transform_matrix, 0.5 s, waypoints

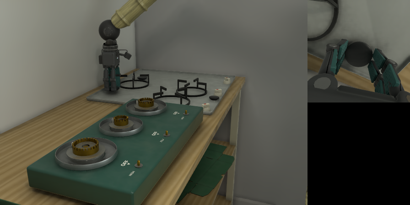R 902 -444 39, 0 0 -100, 3 100 0, 57. Camera 545 884 417, 13 -94 -32, -99 -13 -1
matrix: -1.000 0.031 -0.002 0.902 0.031 1.000 0.002 -0.444 0.002 0.002 -1.000 0.039; gripper: 0.057

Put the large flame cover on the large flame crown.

matrix: -0.999 -0.037 0.001 0.892 -0.037 0.999 -0.001 -0.378 -0.001 -0.001 -1.000 0.108; gripper: 0.048
